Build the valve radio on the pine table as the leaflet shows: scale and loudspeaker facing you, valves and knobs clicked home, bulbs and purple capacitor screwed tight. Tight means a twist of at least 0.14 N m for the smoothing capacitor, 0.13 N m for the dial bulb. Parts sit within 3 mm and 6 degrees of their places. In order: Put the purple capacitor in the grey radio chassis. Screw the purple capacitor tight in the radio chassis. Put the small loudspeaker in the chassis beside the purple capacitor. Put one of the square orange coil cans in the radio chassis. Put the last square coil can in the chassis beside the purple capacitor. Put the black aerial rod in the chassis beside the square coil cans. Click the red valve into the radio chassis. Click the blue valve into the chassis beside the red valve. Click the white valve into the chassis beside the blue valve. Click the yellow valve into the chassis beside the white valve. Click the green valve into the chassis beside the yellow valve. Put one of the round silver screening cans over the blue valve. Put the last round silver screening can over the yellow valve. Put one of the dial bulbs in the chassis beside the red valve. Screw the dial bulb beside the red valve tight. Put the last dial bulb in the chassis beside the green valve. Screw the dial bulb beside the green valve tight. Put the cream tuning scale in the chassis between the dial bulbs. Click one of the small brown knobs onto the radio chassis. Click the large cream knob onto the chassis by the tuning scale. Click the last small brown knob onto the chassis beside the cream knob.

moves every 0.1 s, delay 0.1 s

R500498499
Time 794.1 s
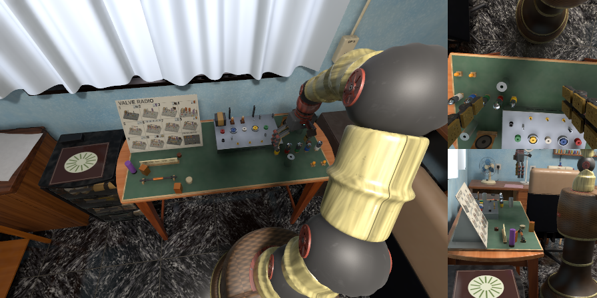C555 R570670377500600501403501477132e551538295

B503500500
B509499500
R499499500 B518498500
R499500501 B527497500
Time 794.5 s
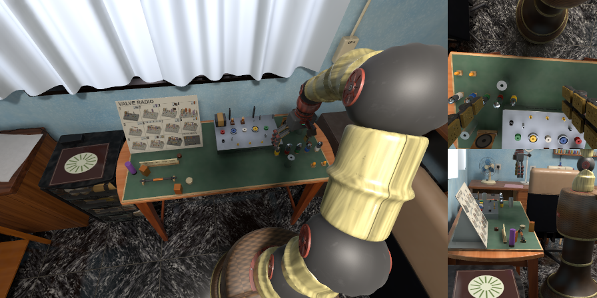C555 R570669378500600501403501477132e551538296

B534497501
B537496501
B537496500
B534497500
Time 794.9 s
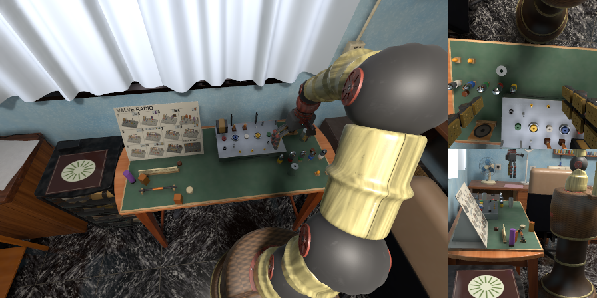C555 R570670378500600500403501477132e552538294

B529497500
B522498500
B512499500
hold
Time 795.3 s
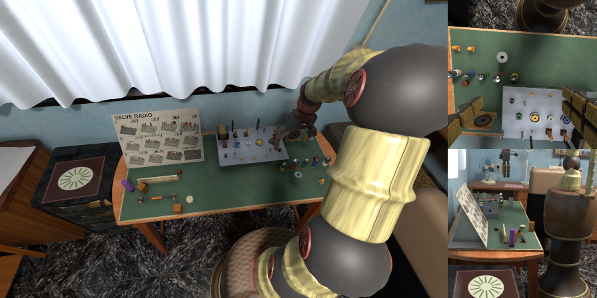C555 R571670377500600500403500477132e552537293

hold
hold
hold
hold
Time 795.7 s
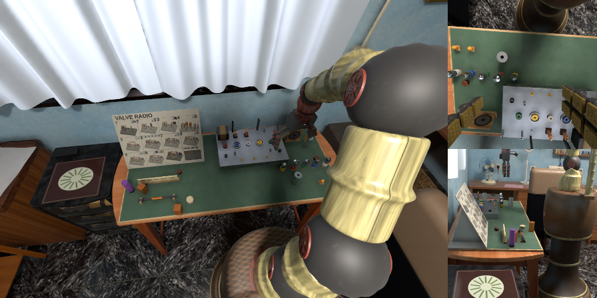C555 R570669377500600501403501477132e551537295

hold
hold
hold
R491499497
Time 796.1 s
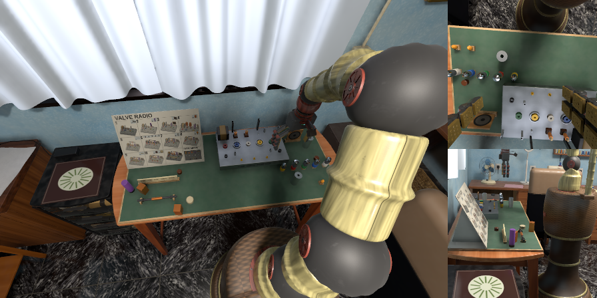C555 R570670377500600500403500477132e551538295

R480501496
R465503495
R454503493500499500460
R447504492500499500460
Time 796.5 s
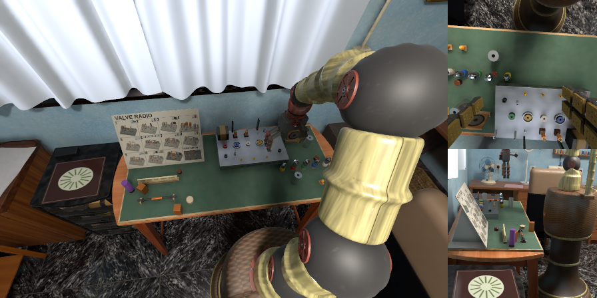C555 R560671376501600500403501477132e549537295

R445504491500499500460
R444505491
R444505491500499501460
R444505492500499502460
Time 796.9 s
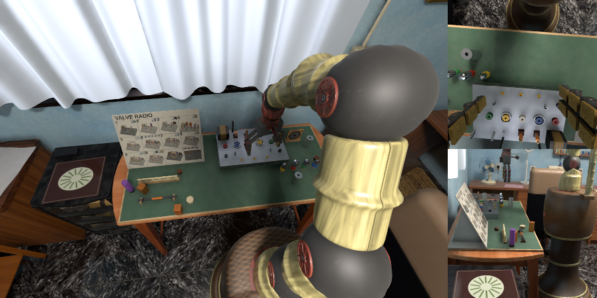C555 R538673373502600500403502476121e542537293

R444504492500499502460
R444504492500500502460
R445504492500500501460
R445505492500499501463
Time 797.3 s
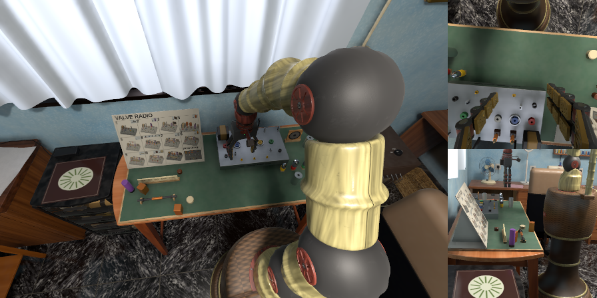C555 R515676370501600501403501475085e534537293

R445505491
R445505491
R445504492
R445505492
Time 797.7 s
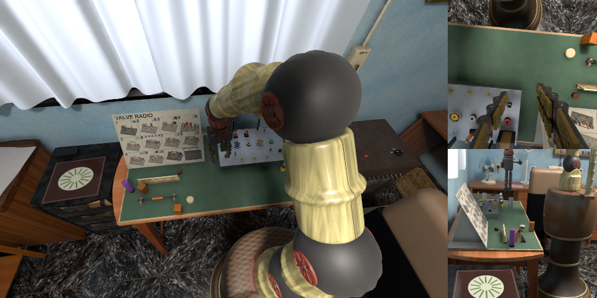C555 R492678367502600501403502474052e526539295

R445505492500499502500
R445505492
R445504493
R445505493
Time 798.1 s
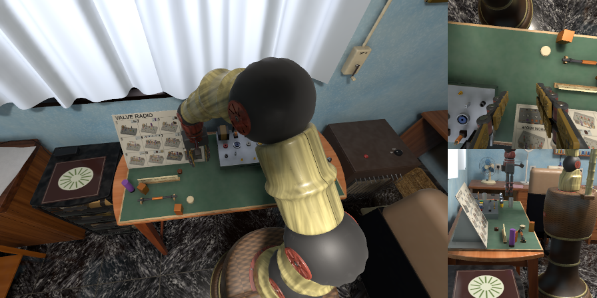C555 R470681364501600501404501474052e515543297

R445505492500499501500
R445505492
R444504492
R445504493
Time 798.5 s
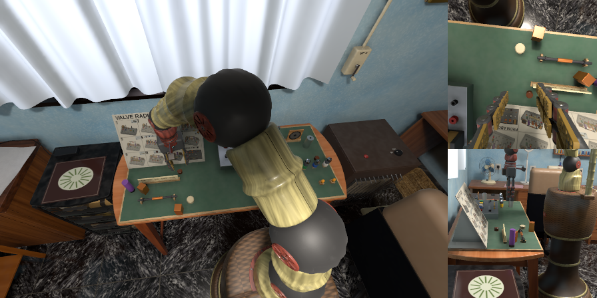C555 R447684361501600501404501473052e504548300

R445505493500499501500
R445505493
R445505492
R446504492
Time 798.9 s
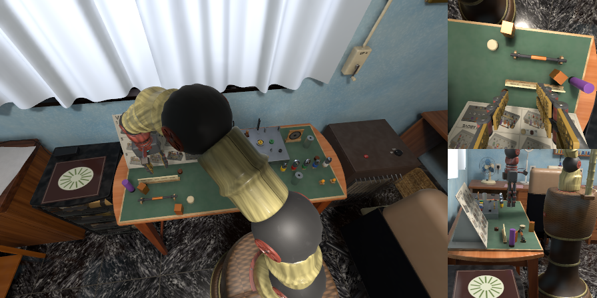C555 R424686358502600500404502472052e490555301

R446504492500499502500
R445504493
R446505492
R448506493
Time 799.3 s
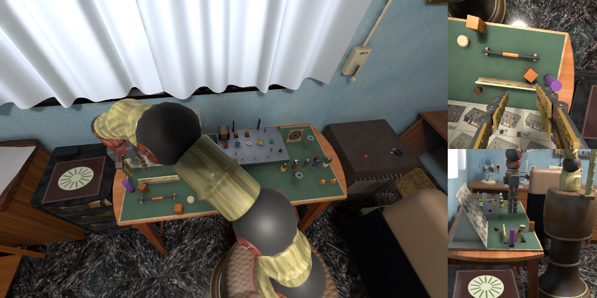C555 R401689355501600500404501471052e478565302

R454508493500499501500
R465514494
R477519496
R489519498
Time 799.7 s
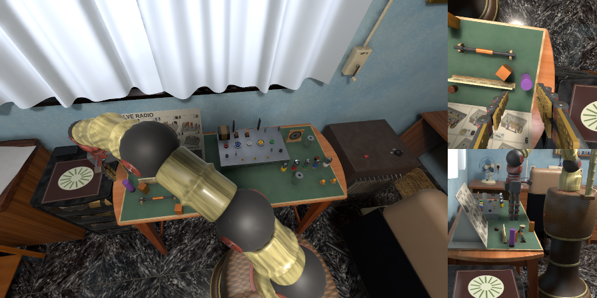C555 R384694352501600500404501470052e466577303

R497514499
R501506499
R502501499
hold
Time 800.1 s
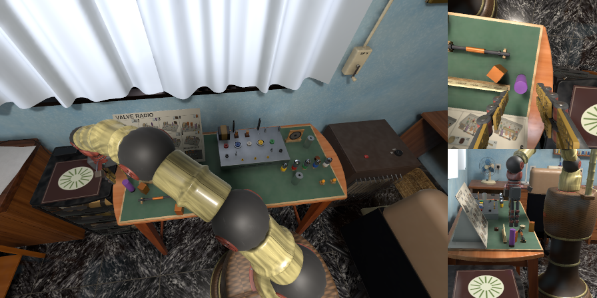C555 R382699352500600500404500470052e463582304

hold
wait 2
R502497499
R503496499
hold
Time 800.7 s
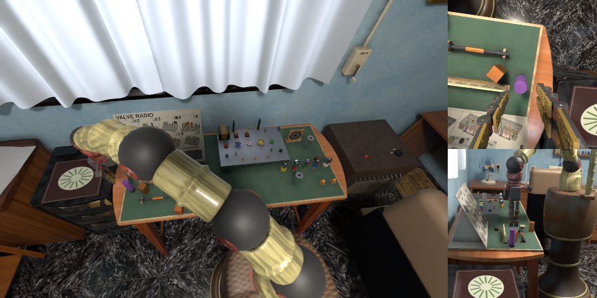C555 R382699352500600500404500470052e463582304

hold
hold
R502504498
R503510497
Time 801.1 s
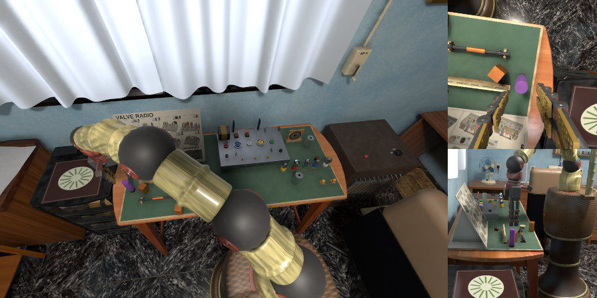C555 R382699352500600500404500470052e463582304

R504516496
R503516497
R502513497
R502509498
